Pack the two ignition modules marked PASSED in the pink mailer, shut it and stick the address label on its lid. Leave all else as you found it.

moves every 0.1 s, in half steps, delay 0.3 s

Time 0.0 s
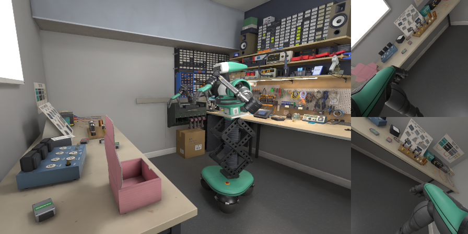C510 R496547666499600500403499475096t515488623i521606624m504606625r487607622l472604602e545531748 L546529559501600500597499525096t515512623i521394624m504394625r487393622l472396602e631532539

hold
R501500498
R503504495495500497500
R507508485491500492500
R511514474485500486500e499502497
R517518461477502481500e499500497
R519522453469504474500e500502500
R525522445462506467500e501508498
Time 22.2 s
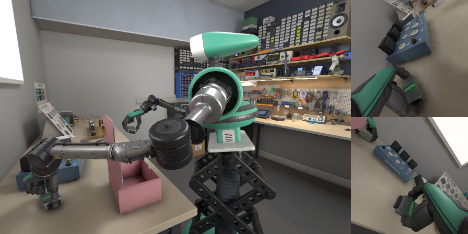C510 R431562498475597504411479460042t514518624i524575626m506575625r490543556l478542551e523547561 L397592375498600502577503436074t515496624i523407626m506407626r490460566l478461559e497534345

R510488384496500483500 L494434501500502500500t502470496r499500497l500500498
R511488387496500483500 L487406502500504500500r499500497l500500498
R509492428 L471392508500510500500
R505496473 L461402514500514500500r500499497l500499498
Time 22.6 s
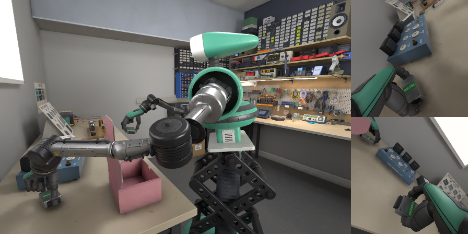C510 R432561490480598503410482461042t514518624i524575626m506575625r490543556l478542551e518548556 L397589375498600502577503436073t515495625i523408625m506408625r491460561l479460555e497533345

R502498501500500500500 L470438514
R501498503
Lr500499499l500499499
hold
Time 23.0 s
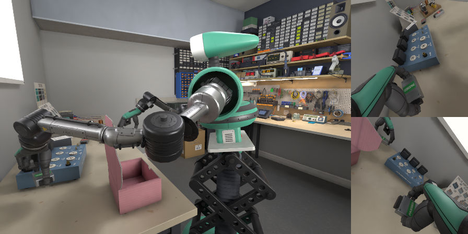C510 R434560474487599501409488461042t514518624i524575626m506575625r490543556l478542551e509549546 L392570376498600502573503431072t515495624i523408625m506408625r490460558l479460553e491530348

L501498498
Lr500499499l500500499
hold
R501498503
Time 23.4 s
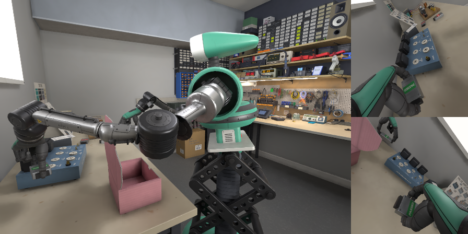C510 R434560474487599501409488461042t514518624i524575626m506575625r490543556l478542551e509549546 L390567377498600502572503430072t515495624i523408625m506408625r490458557l478458552e489530350

Rt503529492
hold
R500500500
hold
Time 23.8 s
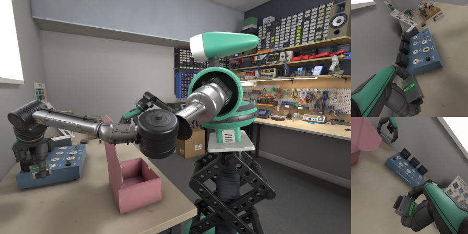C510 R434560474487599501409488461042t514518624i524575626m506575625r490543556l478542551e509549546 L390567377498600502572503430072t515495624i523408625m506408625r490458556l478458551e489530350

hold
B500499502
B500497509
B499495520
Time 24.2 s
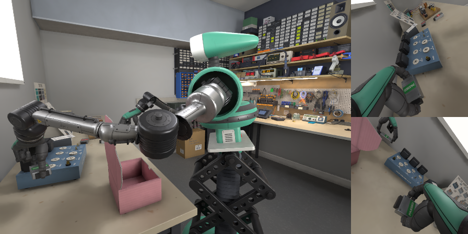C510 R434560474487599501409488461042t515517624i524575626m506575625r490543556l478542551e510549546 L390567377498600502572503430072t515495624i523408625m506408625r490458556l478458551e489530350

B498492532
B498488543
B498485553
Lt501469496i500515500 B498483561
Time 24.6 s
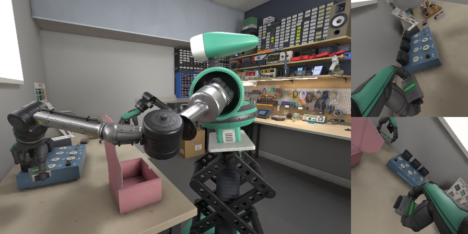C510 R434560470487599500411488456042t515517624i524575626m506575625r490543556l478542551e506549545 L395567371498600502575503434072t515495624i523408625m506408625r490458556l478458551e494530348

R501498503 B497481569
B497479575
B497478581
B497477584
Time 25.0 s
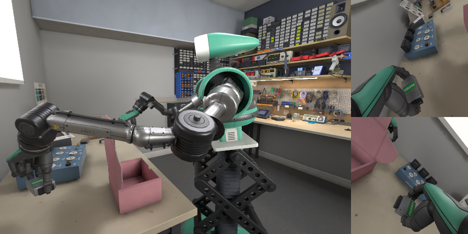C510 R435560458487599499418488444042t515517624i524575626m506575625r490543556l478542551e497549543 L410567354497600501583503445072t515495624i524408625m506408625r490458556l478458551e509530346

B497476586
B497476586
B498477585
B498478582
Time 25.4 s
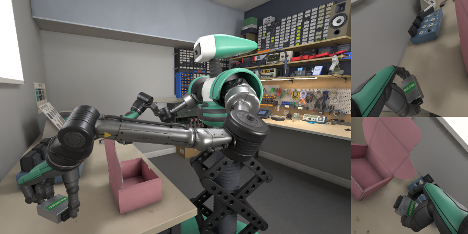C510 R440560438488599496433488427042t515517624i524575626m506575625r490543556l478542551e482549536 L439567331497600501594503465072t515495624i524408625m506408625r490458556l478458551e537530346

B497479577
B497480572
B497482565
B498484557
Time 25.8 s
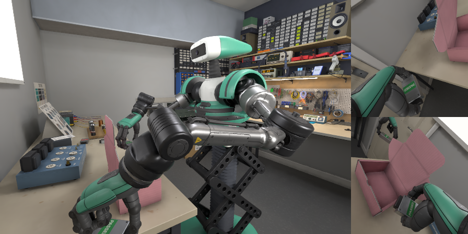C510 R450560420489599493451488413042t515517624i524575626m506575625r490543556l478542551e468549524 L474567316497600500599503488072t515495624i524408625m506408625r490458556l478458551e566530353

B498487547
B499490538
Rt504530492 B499493527
B499496515
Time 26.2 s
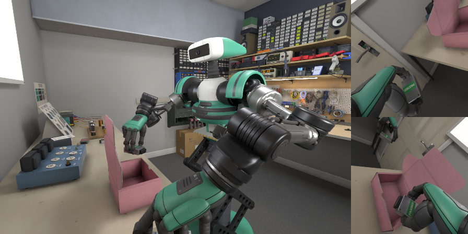C510 R461560407490599491469488406042t515517624i524575626m506575625r490543556l478542551e457549511 L505567310497600500600503507072t515495624i524408625m506408625r490458556l478458551e591530365

hold
hold
hold
hold
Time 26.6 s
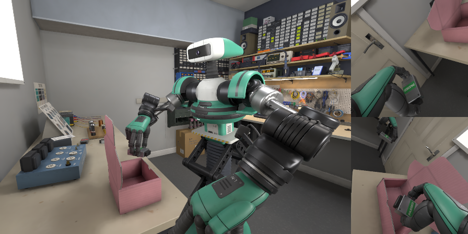C510 R464560404491599490474488404042t516517624i524575626m506574625r490543556l478542551e455549508 L513567309497600499599503513072t515495624i524408625m506408625r490458556l478458551e596530368

hold
Lt502469496m499516498
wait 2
R472516480508498491500 L484492537500514500500
R448532466512498484500t501530492 L469484573500528500500
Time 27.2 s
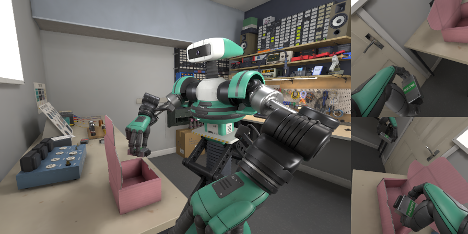C510 R464560404491599490474488404042t516517624i524575626m506574625r490543556l478542551e455549508 L513567309497600499599503512072t515495624i524408625m506408625r490458556l478458551e596530369

R454528472509498485500 L461482593500536500500
L461482593500538500500
R498498499500500500500 L462480596500538500500
L466480589500534500500
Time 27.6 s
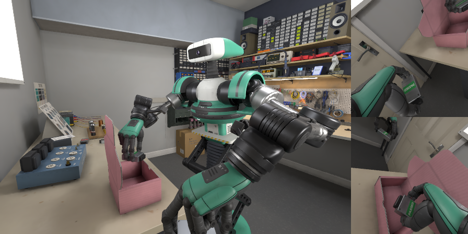C510 R458564400498600496474496404042t515517624i524575626m506574625r490543556l478542551e456548505 L509565318497600500600503500072t515495624i524408625m506408625r490458556l478458551e597530369

R502498501 L476488558502522501500
L488496523502510501500
hold
L503498499
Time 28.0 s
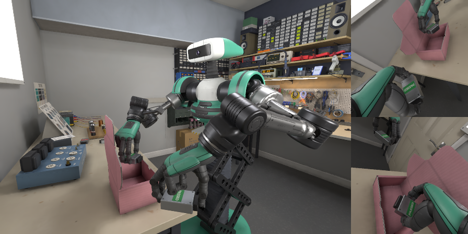C510 R457565399499600497474496403042t515517624i524575626m506574625r490543556l478542551e456547503 L502562336497600500597503476072t515495624i524408625m506408625r490458556l478458551e596531369

hold
hold
hold
R502498501
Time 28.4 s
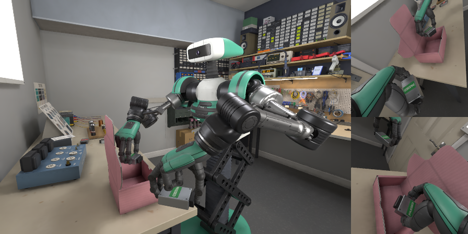C510 R457565399499600497474496403042t515517624i524575626m506574625r490543556l478542551e456548504 L501562337497600501597503474072t515495624i524408625m506408625r490458556l478458551e595532369

Lt503470496
hold
R500498500
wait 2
R500534500
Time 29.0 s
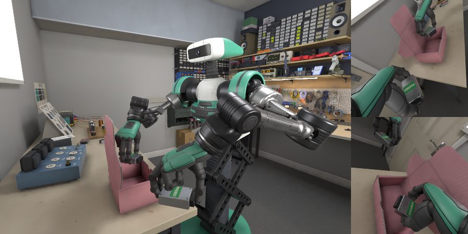C510 R457565399499600497474496403042t515517624i524575626m506574625r490543556l478542551e456548504 L501562337497600501597503474072t516495624i524408625m506408625r490458556l478458551e595532369

R499570502
R499592502
R499586502 Lt501470497
R499572502
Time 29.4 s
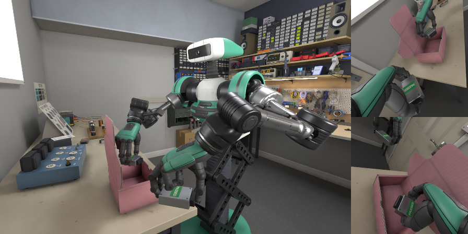C510 R457569399499600497474497403042t515517624i524575626m506574625r490543556l478542551e456548504 L501562337497600501597503474072t516495624i524408625m506408625r490458556l478458551e595532369

R499552502
R499530502
R500516500t502523495i499489498m500489497
R500506500t500508499i500496499m500496499
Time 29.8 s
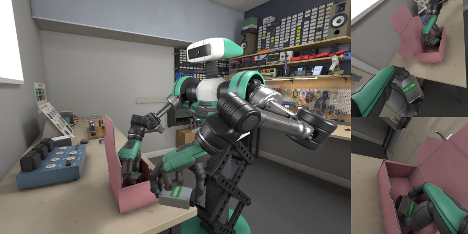C510 R457585399499600497474497403042t515517624i524575626m506574625r490543556l478542551e460554507 L501562337497600501597503474072t516495624i524408625m506408625r490458556l478458551e595532369

Rt500499500i500501500m500501500
Rt500499500i500501500m500501500 Lt500469497
Rt500499500i500502500m500502500
Rt500499500i500502500m500502500
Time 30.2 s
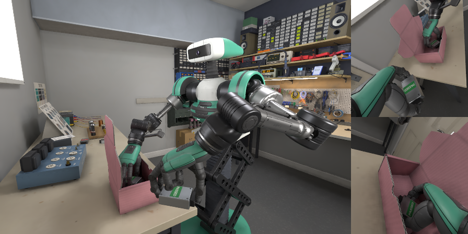C510 R457589399499600497474497403044t515516624i524575625m506575626r490543556l478542551e461556508 L501562337497600501597503474073t516496624i524408625m506408625r490458556l478458551e595532369

Rt500495500i500505500m500505500r500499501l500499501
Rt500494500i500507500m500507500r500498504l500500503
Rt500496500r500499503l500499503
Rr500499506l501497504
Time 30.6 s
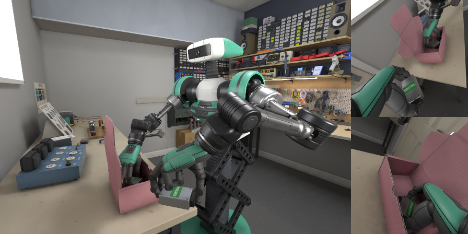C510 R457589399499600497474496403048t515514625i524578626m506578626r490543556l478542551e461556508 L501562337497600501597503474072t515496624i524408625m506408625r490458556l478458551e595532369

R500492500r500499505l501498504 L496498507
R500458500r500499505l501500502 L475502541
R502416501r500500502l501500502 L452508578
R500392504498502499500t500501500r500500502e475464487 L438510600e485512502
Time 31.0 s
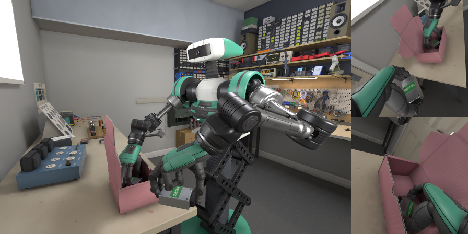C510 R457589399499600497474496403059t515509625i524584626m506584626r490541562l478539556e461556508 L501562337497600501597503474072t515496624i524408625m506408625r490458556l478458551e595532369

R499394513498504496500t500502500i500498500m500497500l500500502 L436508604
R497416538491510488500t500508500i500492500m500491500 L437508602
R496440563484516481500t500512500i500488500m500488500 L437510602
R490458581478522475500t500511500i500489500m500493500 L435508601
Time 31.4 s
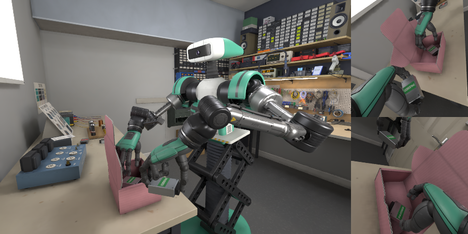C510 R457570400500600495473495404058t515510625i524584626m506583626r490540566l479539559e457550506 L490564355497600501597503474072t515496624i524409625m506408625r490458556l478458551e592534369

R486462580477524472500t500503500i500494500m500494500 L430506598
R479466576477524472500t500503500i500497500 L421506583
R472466568479524473500t500502499i499497499m500497499 L416504563
R467466564479524473500t501508498i499495499m500496498r500500498l501500499 L442502537
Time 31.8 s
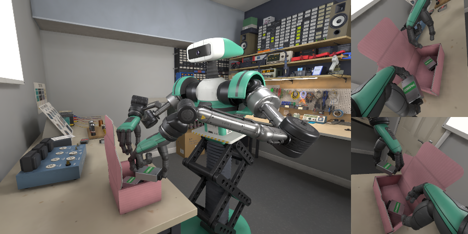C510 R456560412511598483461489409036t515521625i524572626m506573626r490540566l478539559e455551517 L479566372497600501597503474072t515496624i524409625m506408625r490458556l478458551e585538370

R466464563477524472500t500501500i500499500m500499500r501500500l501500500
R467464562476522474500i500502501m500501501r500500501 L500498500
R466464559478522475500m500502501r500500501l500500501
R463470552479522473500
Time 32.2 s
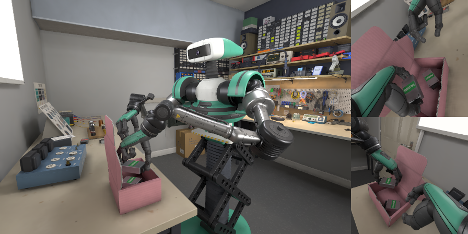C510 R451553425525590465444484419027t515526623i523567625m506568624r490540565l479539559e457554535 L465567384497600501597503474072t515496624i524409625m506408625r490458556l478458551e570542373

R458476545479524473500
R458484530476524474500 Lt503469497i498514501
R458490519478524475500
R458502503478524475500
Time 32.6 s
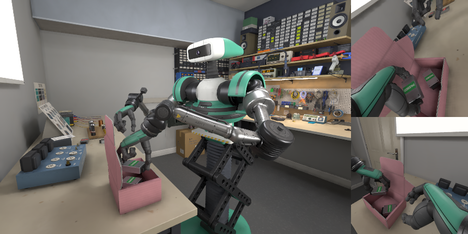C510 R444546435534578447429484431031t515523624i523570626m506570625r490540566l479539560e462553550 L465567384496600501597504474072t515496624i524409625m506408625r490458556l478458551e570542373

R456514487478524475500
R452528468476524474500
R451538451476524474500
R451546439478524475500 Lt500470496i500515500
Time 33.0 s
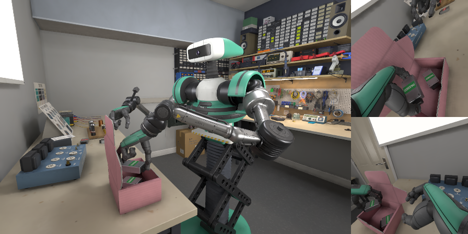C510 R436544438536562430416488447031t515523624i523570626m506570625r490540566l479539560e468556555 L465567384496600501597504474072t516495625i523408626m506408625r490458556l478458551e570542373

R453546438480522476500
R471530459486514484500
R490512482
hold
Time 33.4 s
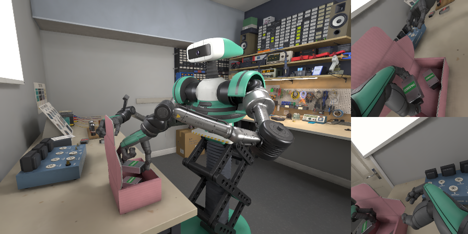C510 R425551427533543416408497462031t515523624i523570626m506570625r490540566l479539560e473565546 L465567384496600501597504474072t516495625i523408626m506408625r490458556l478458551e570542373

hold
hold
R500500500 L498536499
L498572499500502500500
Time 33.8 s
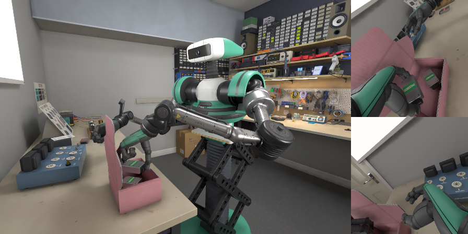C510 R422554424532537413406500466031t515523624i523570626m506570625r490540566l479539560e475568540 L465567384496600501597504474072t515495624i524408626m506408625r490458556l478458551e570542373

L502596501
L502588501
L502572501
L500550500
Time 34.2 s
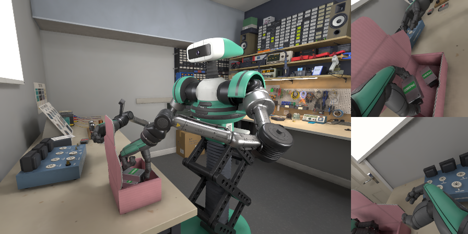C510 R422554424532537413406500466031t515523624i523570626m506570625r490540566l479539560e475568540 L465576383497600501596504473072t515495624i524408626m506408625r490458556l478458551e571544374

L501530498
L500518500t501477498i499511500m500512499
Lt500492500i500504500m500504500
Lt500501500i500499500m500499500
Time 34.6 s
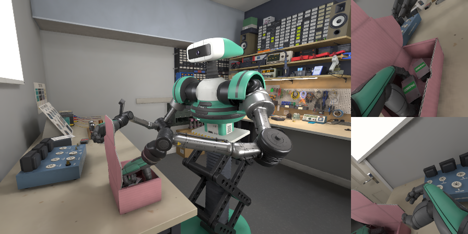C510 R422554424532537413406500466031t515523624i523570626m506570625r490540566l479539560e475568540 L465589384496600501596504473072t515495624i524408626m506408625r490458556l478458551e573549377

Lt500501500i500499500m500499500
Lt500501500i500498500m500498500
Lt500501500i500498500m500498500
Lt500506500i500494500m500495500r500501502l500501501
Lt500508500i500495501m500494500r500503503
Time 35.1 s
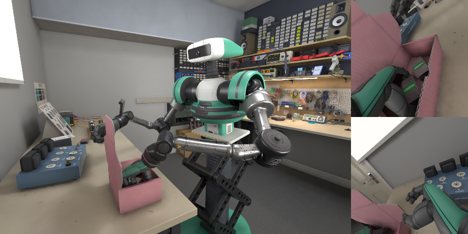C510 R422554424532537413406500466031t515523624i523570626m506570625r490540566l479539560e475568540 L465591384496600501596504473077t515498624i524407625m506407625r490458556l478458551e573550378

Lt500506500i500497500m500497500r500502506l501502505
Lt500502500i500501500l501501504
R496492502t500501500i500498500m500499500 L500494500i500502499r500500503
R480456509505500503500t500506499i500496499m500497499r500500499l500500499 L500458500t500499500i500499498r500500502l500500502e498480487
R466418514512500507500t500502500i500499500m500498500r500500499l501500500 L501416498i500496497r500500502
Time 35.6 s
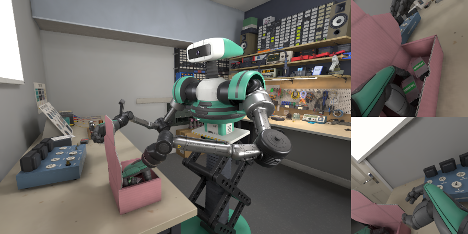C510 R422554424532537413406500466031t515523624i523570626m506570625r490540566l479539560e475568540 L465591384496600501596504473091t515506624i524401627m506401625r490460561l478460554e573550377

R477398507519500514500r499500500l501500500 L504392498i500497498r500500502l500500502
R502402497528498520500r500500501 L512394496506498499500t500496500i500499499m500503500r500500503l501500503
R524414484533498523500 L539414479515490502500t500491500i500506500m500508500
R535426477535500524500 L567436464527482505500t500487500i500512500m500512500
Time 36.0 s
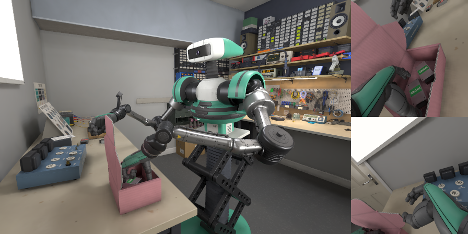C510 R418543425530543415406498466026t515526624i523567626m506568625r490540566l479539559e470565539 L465580383496600501596504474089t515505624i523402625m506401625r490460564l478461557e573546375

R542438467535500524500 L587454455534478507500t500487500i500514500m500512500
R544442464535498524500 L589458454536478506500t500488500i500514500m500512500
R541452457536498522500 L589462454536476506500t500488500i500513500m500512500
R539462451533498523500 L587464455536476506500t500490500i500512500m500512500
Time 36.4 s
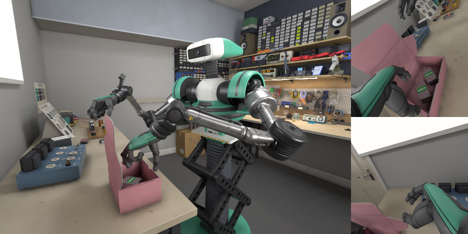C510 R422528423522565427407492465027t515526624i523568626m506568625r490540566l479539559e457554532 L474564379493599512598509482069t515494624i523411625m506411625r490460566l479461559e579541372

R539470444533498523500 L587466455534478507500t500491500i500505500m500505500
R540474440535498524500 L584466456534478507500t500498500i500504500m500505500e594444511
R538478434535500524500 L570470456535478505500t500498500
R539484430535500524500 L549476455536476506500t500498499
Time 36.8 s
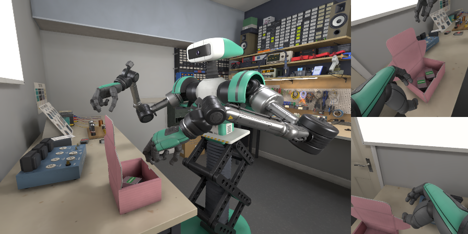C510 R430520414511583445409486461027t515526624i523568626m506568625r490540567l479539559e450542517 L492556371485593534599515502039t515480624i523427625m506426625r490460566l479461559e599536372

R536490426533500523500e518430410 L522486457535478508500t501491498i500504499m500504498r500500498l500500498
R536492423533498523500e523420418 L499496457534478507500t500499500i500499500m500501500r499500500l500501500
R536492423533498523500e528408424 L471504459535478505500t500496500i500502500m500503500r500500499l500500499
R534494429531498522500e534410429 L451510461536476506500t500503501i500499501m500499501r500500501l500500501
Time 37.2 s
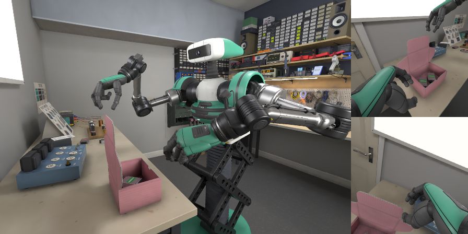C510 R437517401497594467412482457027t515526624i523568626m506568625r490540567l479539559e449529498 L504550362474581552596517522032t515476624i523430625m506430625r490460566l479461559e615527374

R522496457519500514500e526438455 L432516462535476508500
R508498484 L420520462534476507500
L412520464534478507500
L409520465532476506500
